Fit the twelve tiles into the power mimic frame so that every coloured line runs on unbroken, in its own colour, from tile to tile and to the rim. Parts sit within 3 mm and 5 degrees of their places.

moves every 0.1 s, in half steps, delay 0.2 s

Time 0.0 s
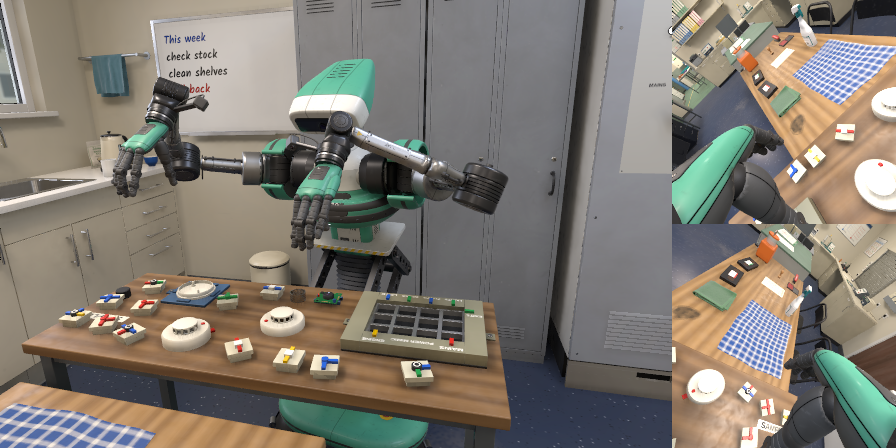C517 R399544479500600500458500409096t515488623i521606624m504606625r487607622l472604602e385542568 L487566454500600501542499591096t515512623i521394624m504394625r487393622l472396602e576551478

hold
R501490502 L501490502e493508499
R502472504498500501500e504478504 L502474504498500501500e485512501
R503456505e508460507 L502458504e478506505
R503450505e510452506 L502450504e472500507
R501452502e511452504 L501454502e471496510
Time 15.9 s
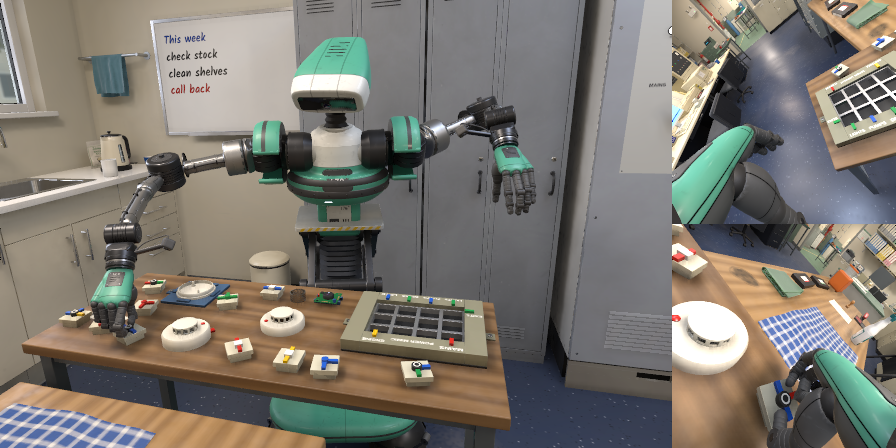C517 R384620456500600497515497401018t516524607i517570608m506544574r490541566l479539560e373549563 L599566503500600501500499600096t515512623i521394624m504394625r487393622l472396602e618517610

Ri501495500
Rt500501500i500495500
Rt500501500i500495500
Rt500503500i500501500
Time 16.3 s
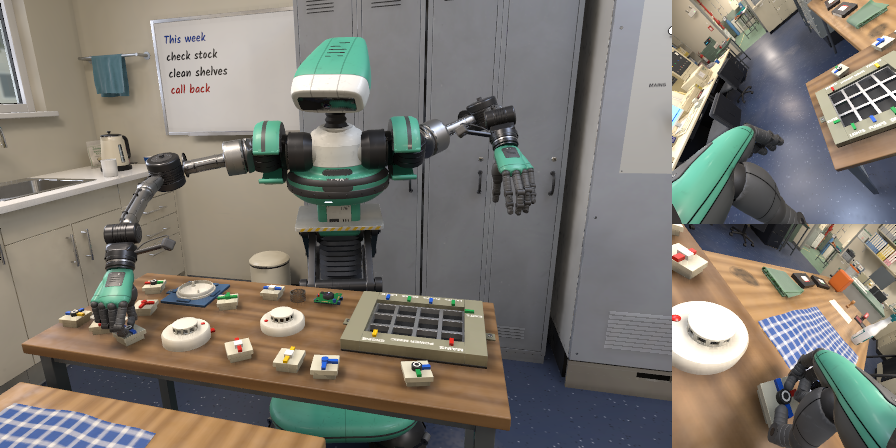C517 R384620456500600497515497401010t517529606i518564608m506543574r490541566l479539560e373549563 L599566503500600501500499600096t515512623i521394624m504394625r487393622l472396602e618517610

Rt500504500i500502500
Rt500500499i500498499
Rt501501498i501494498m500500498r500500498l500500499
Rt500503498i501492497m500500497r500500497l500500497
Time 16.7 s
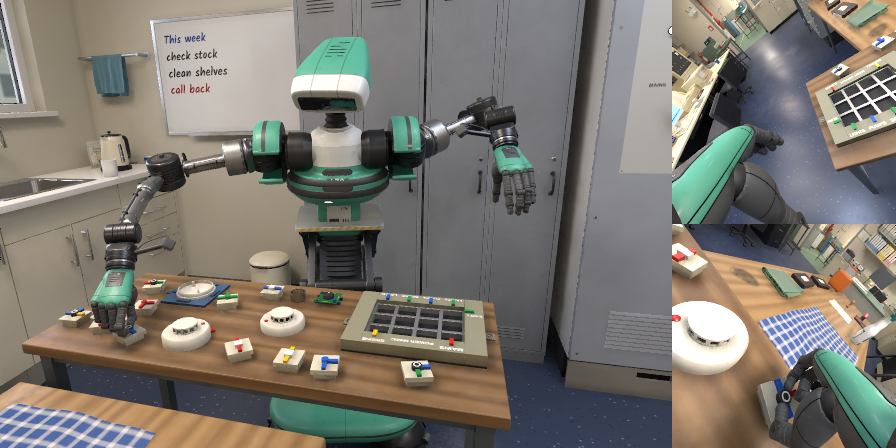C517 R384620456500600497515497401007t517532606i518564608m506544574r490541566l479539560e373549563 L599566503500600501500499600096t515512623i521394624m504394625r487393622l472396602e618517610

Rt501505498m500500497
Rt500504499i501496499m500500497r500500497l501500497
Rt500502499m500500497r500500497
Rm500500497l500500498
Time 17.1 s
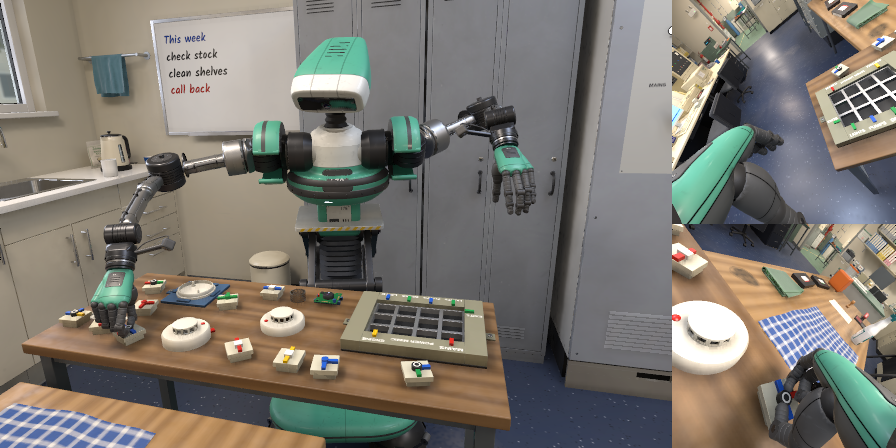C517 R384620456500600497515497401006t518531606i518561608m506543571r490540563l479539557e373549563 L599566503500600501500499600096t515512623i521394624m504394625r487393622l472396602e618517610

Rm500500497r500500497l500500498
Rt500502499m500500497l500501498
R500494500
R500480500m500501498r499501499l500501499
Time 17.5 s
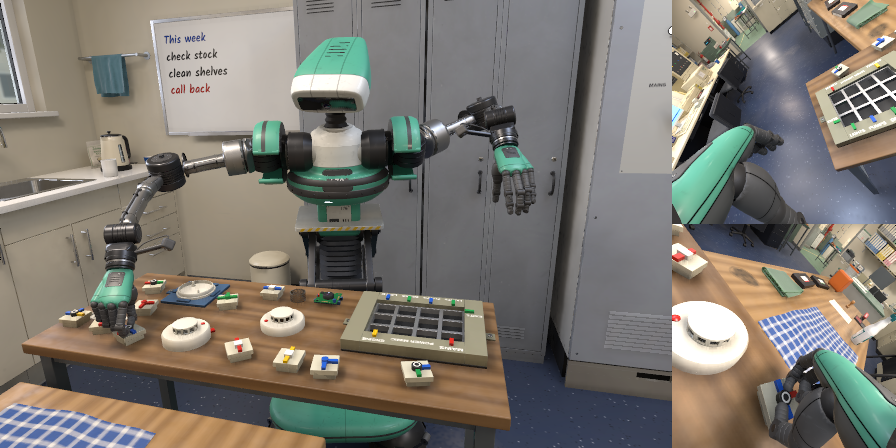C517 R384620456500600497515497401006t518532606i519561608m506544568r491540560l479539555e373549563 L599566503500600501500499600096t515512623i521394624m504394625r487393622l472396602e618517610

R502462501
R509444502
R525440501500498500500
R548452501500496500500
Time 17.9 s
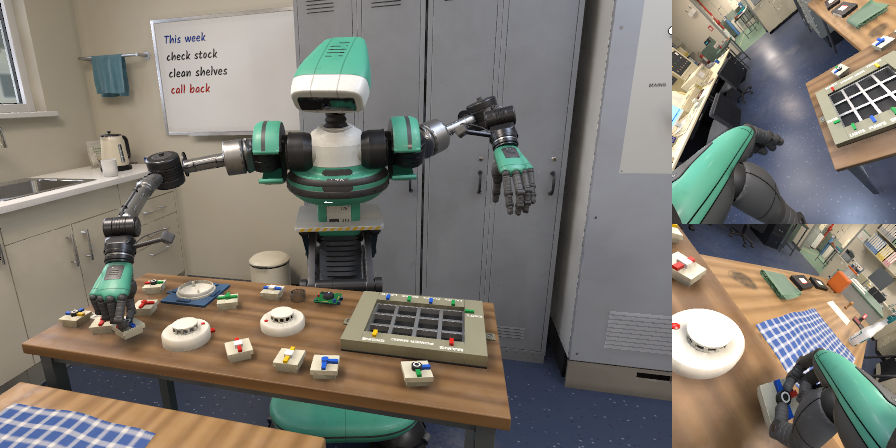C517 R384615456500600497515497401006t518532606i518561608m506544565r490541559l479540553e373548564 L599566503500600501500499600096t515512623i521394624m504394625r487393622l472396602e618517610

R575472502500494500500t500501499i500497498r500501499
R596490502500492500500m500500501r500501500
R606498501502492499500l500500501
R609500503501492498500
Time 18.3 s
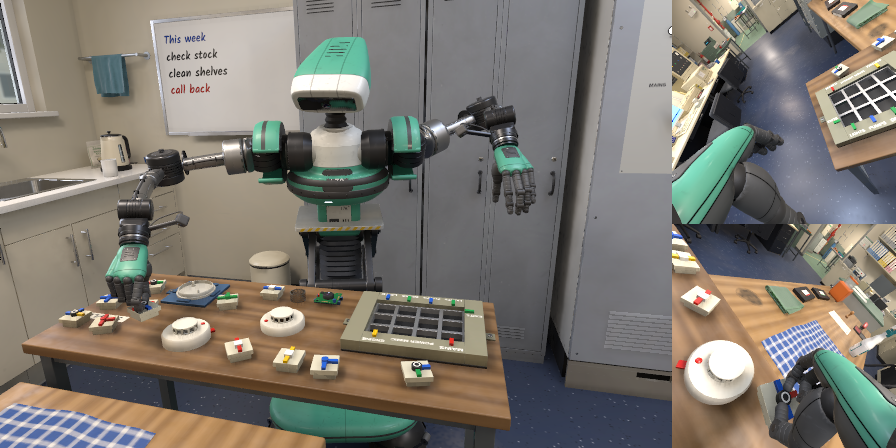C517 R397606457500600496518496402006t518532606i518561608m506545565r490541558l479540553e372546564 L599566503500600501500499600096t515512623i521394624m504394625r487393622l472396602e618517610

R609500503499490498500t500502499i501496498
R609500503500490500500m500500499l501500499
R609500503500492500500r500500499
R609500503500492500500t499501499
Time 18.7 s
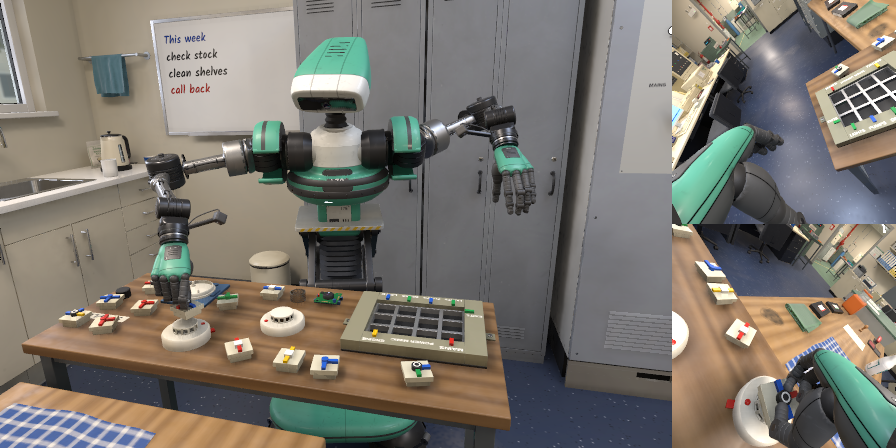C517 R420606457501600497525497403006t518532606i518561608m506545566r490542559l478541554e374548559 L599566503500600501500499600096t515512623i521394624m504394625r487393622l472396602e618517610

R609500503500492500500m500500501e526514451
R609500503500492500500r500500501l500500501e529512448
R607500503500492500500t500501499
R607500505500490500500
